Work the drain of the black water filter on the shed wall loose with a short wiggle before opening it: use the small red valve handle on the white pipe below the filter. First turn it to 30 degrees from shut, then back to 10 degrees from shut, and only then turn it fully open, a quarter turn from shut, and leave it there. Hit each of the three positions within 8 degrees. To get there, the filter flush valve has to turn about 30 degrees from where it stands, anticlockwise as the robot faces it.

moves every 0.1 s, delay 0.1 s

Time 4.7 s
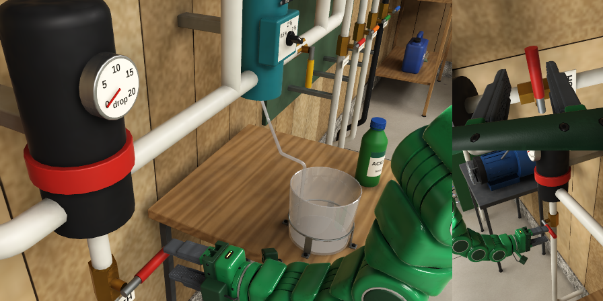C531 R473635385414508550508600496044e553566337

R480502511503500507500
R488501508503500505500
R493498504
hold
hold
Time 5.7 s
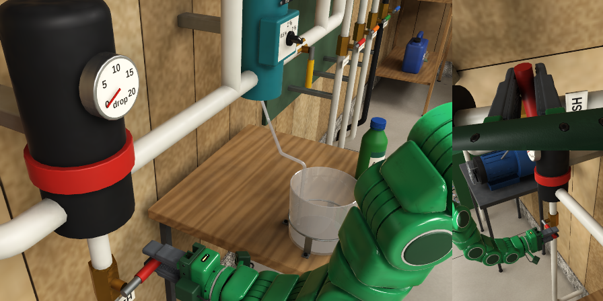C531 R467636388413500550500600500021e549573341

hold
R500495500507500496500
R500490500513500492500
R499487499516500490500
R499486498517500490500
R498486497518500491500
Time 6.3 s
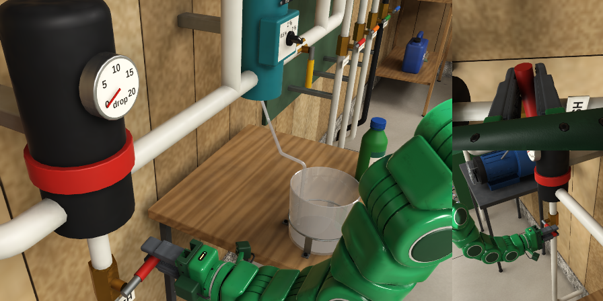C531 R466631388413501550513597521021e551569339

R498487496517500491500
R497488496516500491500
R497489496515500492500
R498493497510500495500
hold
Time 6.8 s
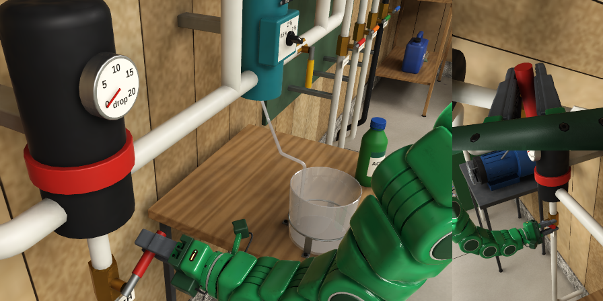C531 R465625386413500550526586544021e552566335

hold
R501504502494500504500
R502509504488500507500
R502513505484500509500e496507511
R502514505483500509500
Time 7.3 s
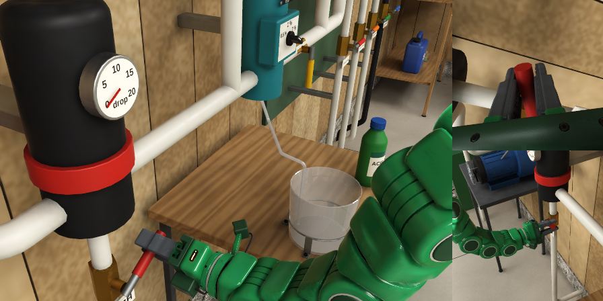C531 R466627387413500550520592535021e551568337

R502514504483500509500
R501513503485500508500
R500508502491500505500
R500504501
hold
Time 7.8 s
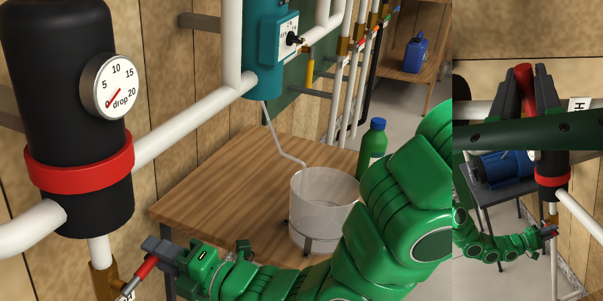C531 R467632388414500550507599513021e550571339

hold
R499497500505500496500
R499492499512500493500
R498488497516500491500
R497487497517500491500
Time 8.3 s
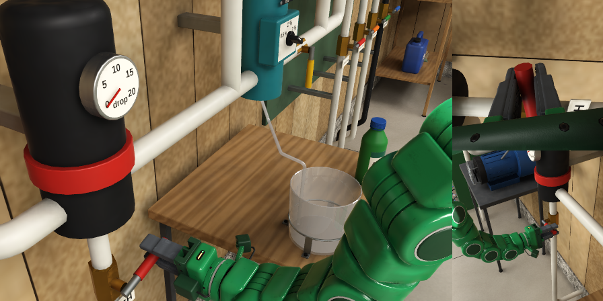C531 R466629388414500550517594529021e551569338

R497488496517500491500
R496488495516500491500
R496489494516500491500
R496490494516499491500
R495490493516499491500
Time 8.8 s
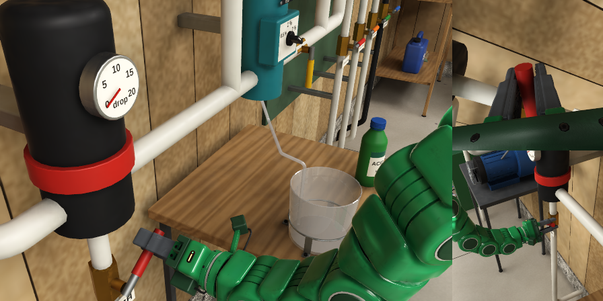C531 R465623385414500550531578554021e552565334

R495491492517500490500
R494491492517500490500
R494492491517499490500
R494493491517499491500
R494494491517499491500
